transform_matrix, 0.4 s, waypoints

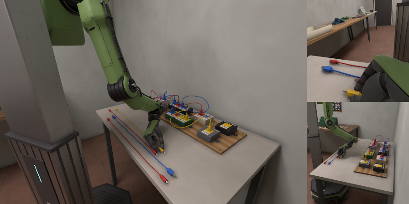R 130 -395 814, -29 -60 -75, -90 43 0, 3, tips 16 34 124, 16 60 124, 7 45 64, -10 39 58. Base. Camera -395 -580 1258, 87 35 -36, 37 -93 -2
matrix: -0.322 -0.901 -0.289 0.130 -0.673 0.433 -0.599 -0.395 0.666 0.002 -0.746 0.814; gripper: 0.003; thumb: 0.016 0.034 0.124; index: 0.016 0.060 0.124; middle: 0.007 0.045 0.064; ring: -0.010 0.039 0.058
base: 0.000 0.000 0.000

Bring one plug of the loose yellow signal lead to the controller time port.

matrix: -0.321 -0.902 -0.289 0.130 -0.673 0.432 -0.600 -0.395 0.666 0.002 -0.746 0.814; gripper: 0.016; thumb: 0.016 0.024 0.125; index: 0.016 0.068 0.125; middle: 0.007 0.046 0.068; ring: -0.010 0.040 0.062
